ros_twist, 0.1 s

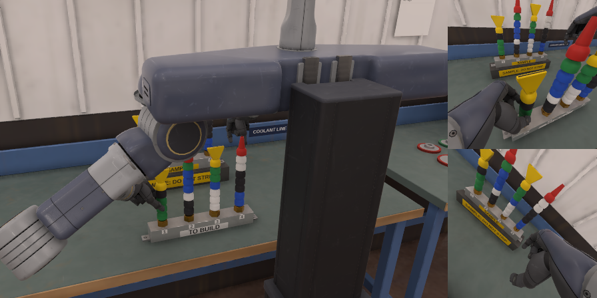R 541 -108 1052, 0 0 -100, 99 15 0, 40, tips 15 9 125, 15 84 125, 6 43 74, -10 40 66, -21 39 60. L 395 182 960, -5 -64 -77, -100 8 0, 10, tips 15 -28 124, 15 -62 125, 7 -45 63, -10 -42 56, -22 -42 51. Base. Camera -575 363 1555, 86 -33 -40, -35 -94 2

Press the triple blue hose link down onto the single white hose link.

right_twist: {linear: {x: 0.000, y: 0.000, z: 0.000}, angular: {x: 0.00, y: 0.00, z: 0.00}}
right_gripper: {position: 0.040}
right_thumb: {thumb_x: 0.000, thumb_y: 0.000, thumb_z: 0.000}
right_index: {index_x: 0.000, index_y: 0.000, index_z: 0.000}
right_middle: {middle_x: 0.000, middle_y: 0.000, middle_z: 0.000}
right_ring: {ring_x: 0.000, ring_y: 0.000, ring_z: 0.000}
right_little: {little_x: 0.000, little_y: 0.000, little_z: 0.000}
left_twist: {linear: {x: 0.000, y: 0.000, z: 0.000}, angular: {x: 0.00, y: 0.00, z: 0.00}}
left_gripper: {position: 0.010}
left_thumb: {thumb_x: -0.008, thumb_y: 0.013, thumb_z: 0.001}
left_index: {index_x: 0.002, index_y: -0.030, index_z: 0.000}
left_middle: {middle_x: 0.000, middle_y: 0.000, middle_z: 0.000}
left_ring: {ring_x: 0.000, ring_y: 0.000, ring_z: 0.000}
left_little: {little_x: 0.000, little_y: 0.000, little_z: 0.000}
cmd_vel: {linear: {x: 0.000, y: 0.000}, angular: {z: 0.00}}
